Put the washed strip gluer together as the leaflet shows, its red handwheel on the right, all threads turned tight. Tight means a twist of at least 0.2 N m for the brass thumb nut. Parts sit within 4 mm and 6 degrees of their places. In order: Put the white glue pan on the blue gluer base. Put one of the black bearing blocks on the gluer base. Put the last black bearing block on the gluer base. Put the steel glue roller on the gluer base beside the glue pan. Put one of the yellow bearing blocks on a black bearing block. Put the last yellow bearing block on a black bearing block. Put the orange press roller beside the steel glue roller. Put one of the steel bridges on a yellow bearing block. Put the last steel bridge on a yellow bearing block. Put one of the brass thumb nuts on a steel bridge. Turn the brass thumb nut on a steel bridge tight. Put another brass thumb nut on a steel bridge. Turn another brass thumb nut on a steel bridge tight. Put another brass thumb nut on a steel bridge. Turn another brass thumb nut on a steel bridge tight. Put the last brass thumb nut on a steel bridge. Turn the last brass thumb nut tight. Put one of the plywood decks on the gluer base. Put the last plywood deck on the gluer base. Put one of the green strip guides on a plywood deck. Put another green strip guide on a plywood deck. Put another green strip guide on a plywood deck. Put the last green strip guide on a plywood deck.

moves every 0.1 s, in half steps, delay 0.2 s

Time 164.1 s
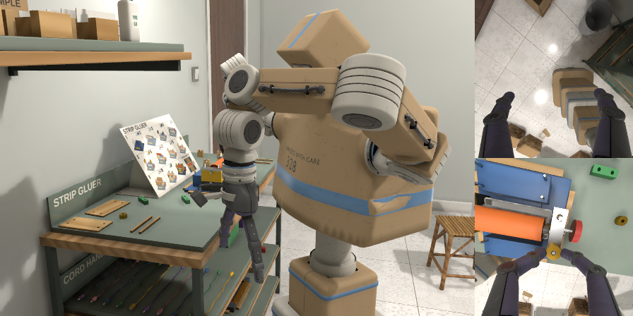C514 R493606691500600499537500593020t500481645i500518646e499515636 L498593428500600500457500590126t500575646i500426647e545517404

R503498499501626498500t500510497i500486495
R503498499501626498500
R503498499501624498500t500509497
R503498499500622500500i500487495
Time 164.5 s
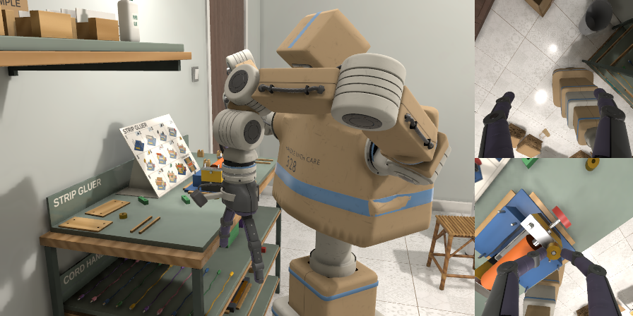C514 R493606691500600499596500528020t500481645i500518646e504512635 L498593428500600500457500590126t500575646i500426647e545517404

R504498500500624500500i500488496
R504498500501622498500t500508497
R503498499501624498500
R503498499501626498500
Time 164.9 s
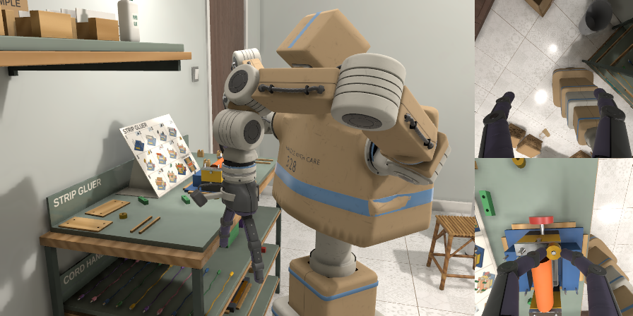C514 R493606691500600499583500444020t500481646i500518646e509510636 L498593428500600500457500590126t500575646i500426647e545517404

R503498499501624498500
R504498500501624498500
R504498500500624500500
R503498499500624500500t500509497i500487495
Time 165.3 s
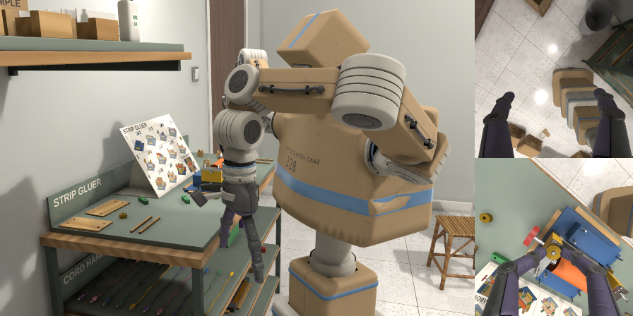C514 R493606691500600500507500400021t500481645i500518646e514511638 L498593428500600500457500590126t500575646i500426647e546517404

R503498499501624498500
R503498499501622498500
R503498499500624500500
R503498499500624500500
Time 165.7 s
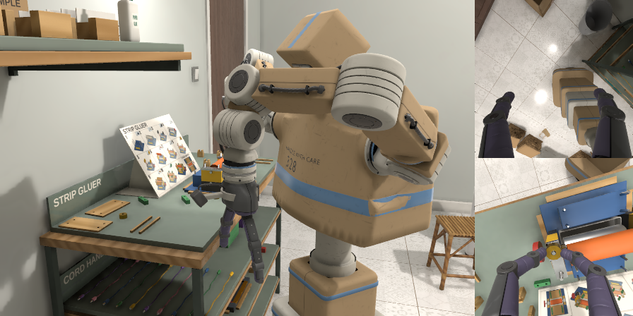C514 R493606691500600500427500432020t500481645i500518646e518513641 L498593428500600500457500590126t500575646i500426647e546517404

R503498499500624500500
R503498499500618500500t500507498i500490497e506518511
R503496499500576500500t500502499i500496499
R503496499500520500500t500499500i500501500
